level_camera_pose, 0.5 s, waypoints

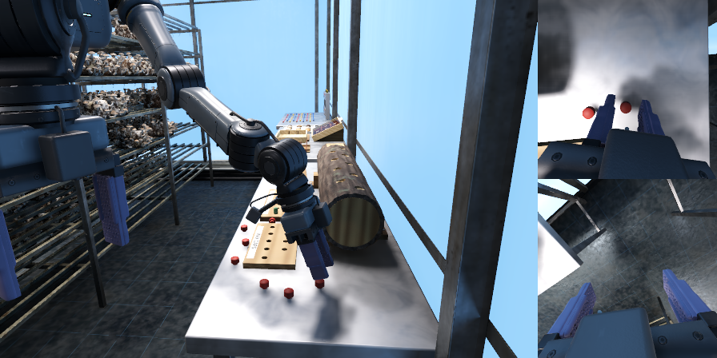R -193 149 292, 0 100 0, -50 0 -87, 94. L 86 335 573, 32 94 -12, -36 1 -93, 34. Base. Camera 381, -1 28 96, 100 4 0
R452537323500600500450500413094 L522584393532594488464501407034 B500500500

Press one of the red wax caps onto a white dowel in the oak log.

L522587393532594488463501407034
